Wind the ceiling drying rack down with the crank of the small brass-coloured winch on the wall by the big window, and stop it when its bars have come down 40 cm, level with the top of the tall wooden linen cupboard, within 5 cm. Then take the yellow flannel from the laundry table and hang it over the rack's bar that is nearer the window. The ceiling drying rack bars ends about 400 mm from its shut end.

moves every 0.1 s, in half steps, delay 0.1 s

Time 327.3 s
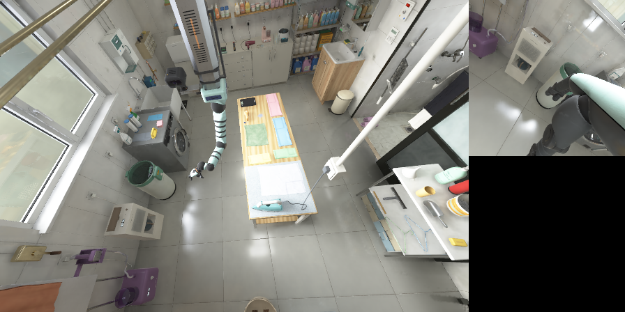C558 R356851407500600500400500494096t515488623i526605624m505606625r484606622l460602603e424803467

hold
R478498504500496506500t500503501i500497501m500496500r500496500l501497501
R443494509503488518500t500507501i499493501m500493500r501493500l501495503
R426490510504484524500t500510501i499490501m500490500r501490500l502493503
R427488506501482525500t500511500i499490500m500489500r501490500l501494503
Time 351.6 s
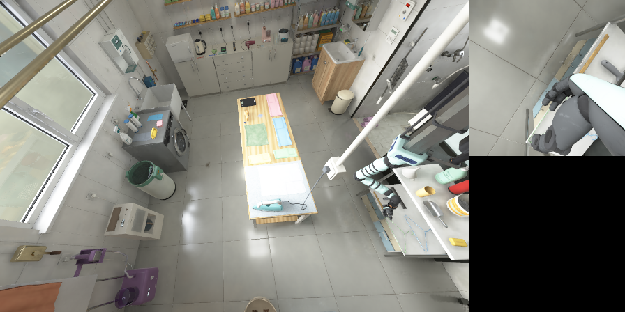C558 R808957327508553416516583554052t515513624i523580625m505580626r486580622l465581610e749903413

R500540500e500540500
R500538500e500540500
R500540500e500540500
R500540500e500540500
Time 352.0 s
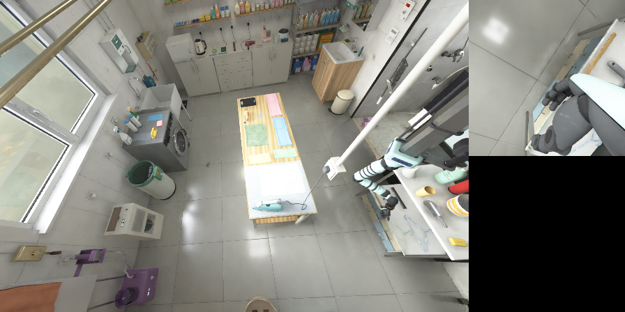C558 R808966327508553416516583554052t515513624i523580625m505580626r486580622l465581610e749912413

R500540500e500540500
R500540500e500540500
R500538500e500540500
R500532500e501540498
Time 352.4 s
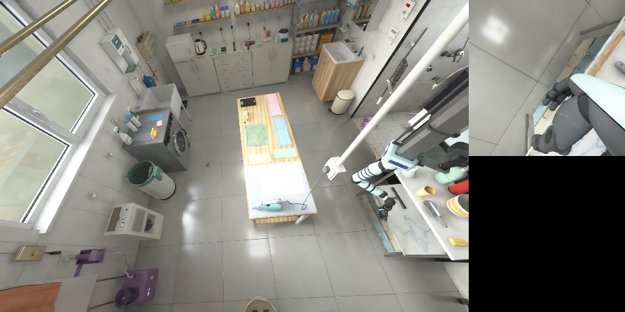C558 R808976327508553416516583554052t515513624i523580625m505580626r486580622l465581610e749920413

R500524500e501536498
R500512500e501522498
hold
hold
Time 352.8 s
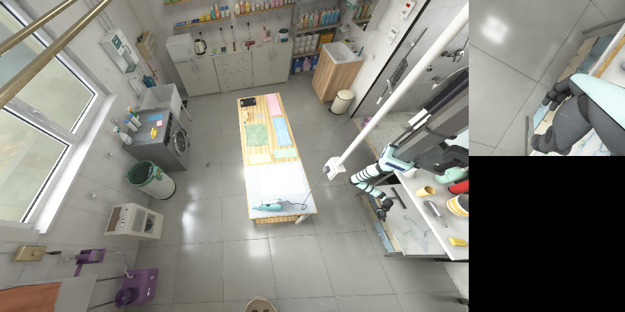C558 R808980327508553416516583554052t515513624i523580625m505580626r486580622l465581610e749926412

hold
R500502500
hold
R510508501
R538524505501500502500
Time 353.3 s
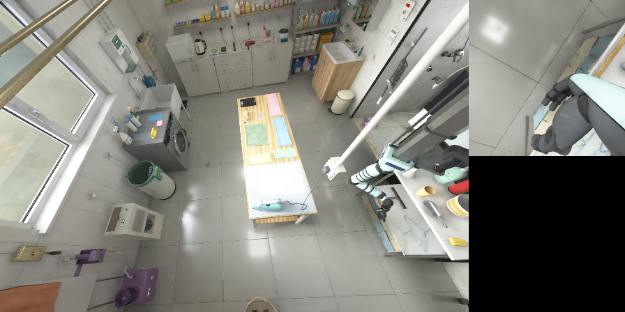C558 R809980327508553416516583554052t515513624i523580625m505580626r486580622l465581610e749926412

R560538507
R571542508503500503500
R566542510503498505500
R566542510503498503500
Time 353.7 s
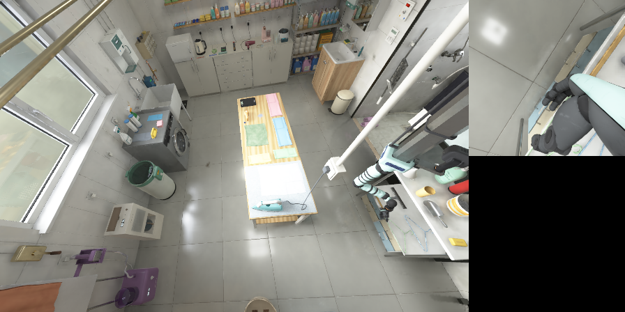C558 R823989328507555416513583555052t515513624i523580625m505580626r486580622l465581610e758927404

R566540510503500503500
R564536510
R564530508502498501500
R560524507
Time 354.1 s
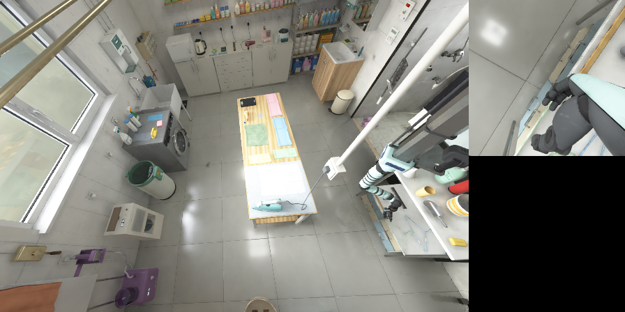C558 R837998330506556417511582556052t515513624i523580625m505580626r486580622l465581610e770926398

R559518506
R557514506
R557512506
R557512504502500501500
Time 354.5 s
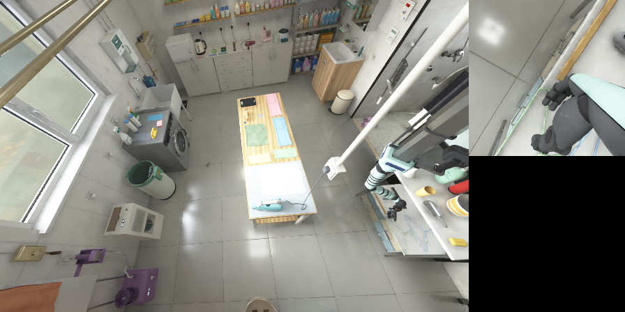C558 R850999331506556417511582556052t515513624i523580625m505580626r486580622l465581610e782924394

R549510504
R526504503
R504502501
hold
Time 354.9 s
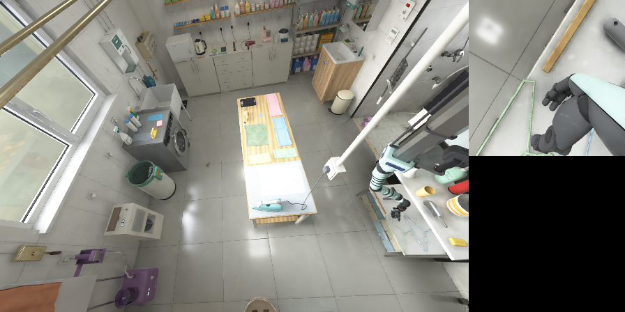C558 R857999332506556418511582557052t515513624i523580625m505580626r486580622l465581610e788922393

hold
R500514500
R498526501
R496526501
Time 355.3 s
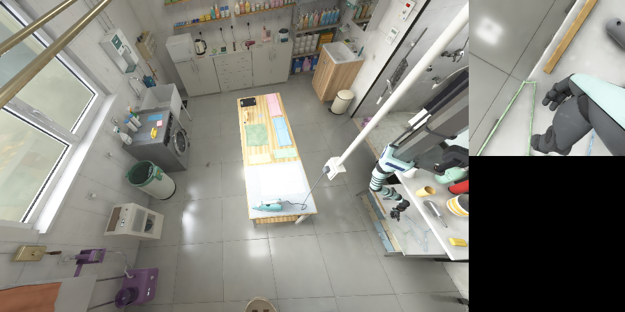C558 R857999332506557418511582557052t515513624i523580625m505580626r486580622l465581610e789922392

R498522499
R496514499
R492506498
R483502493
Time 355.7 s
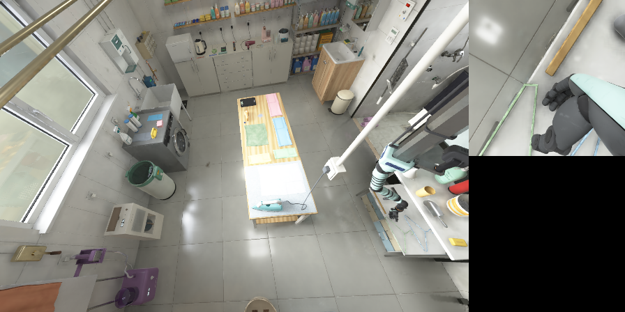C558 R856999332506557418511581557051t515513624i523580625m505579626r486580622l465581610e789922392

R476502491500498500500m500502499
R470502489
R466502488m500503500
R465502486
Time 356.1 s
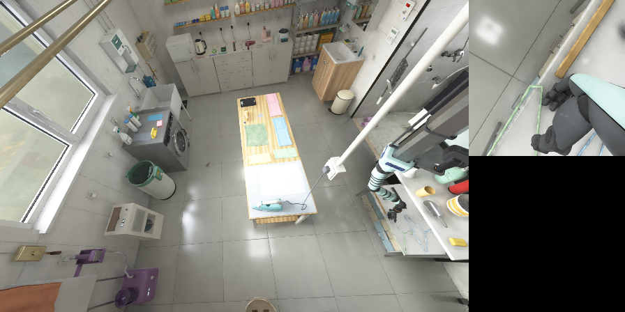C558 R850999329507557418511581557051t515513624i523580625m505579625r486580622l465581610e783924393

R465502486
R465502486m500503500
R464502488m500504500
R464502488m500504501
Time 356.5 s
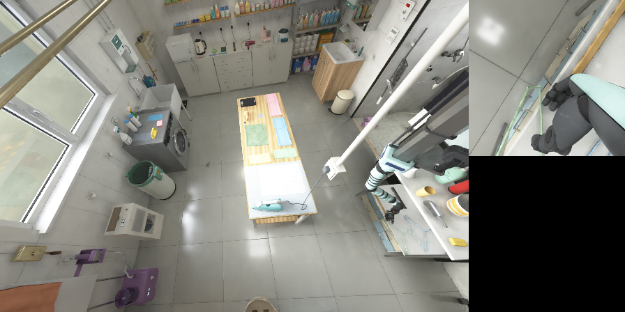C558 R843999326507557418511581557052t515513624i523580625m505579625r486580622l465581610e778925394

R464502488
R464502488
R465502486
R470502487m500499500
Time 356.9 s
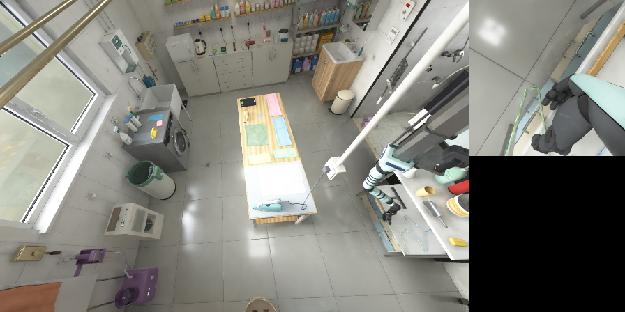C558 R835999324506557418511581557053t515513624i523580625m505583626r486580622l465581610e773926395

R480500490
R489500495
Rm500499499
hold
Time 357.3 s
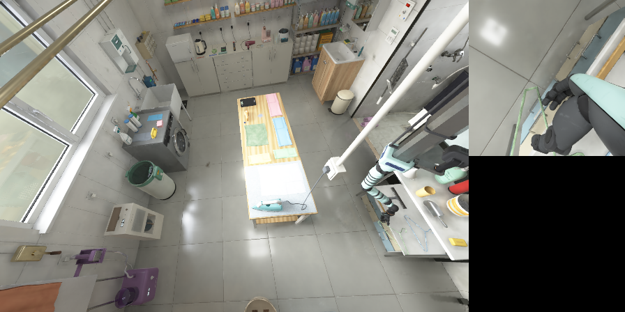C558 R832999322507557418511581557052t515513624i523580625m505581625r486580622l465581610e771926396

hold
R503478503
R506460508
R503458511496500501500
R496464513492498500500
